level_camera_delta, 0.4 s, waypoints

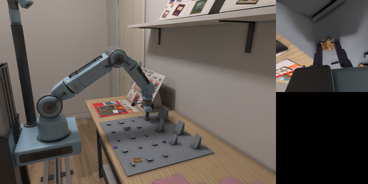R 61 522 1211, 0 100 0, 8 0 -100, 31. Base. Camera 541, 0 28 96, 100 0 0

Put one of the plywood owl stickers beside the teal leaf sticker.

R500500497500500500491 B500500500
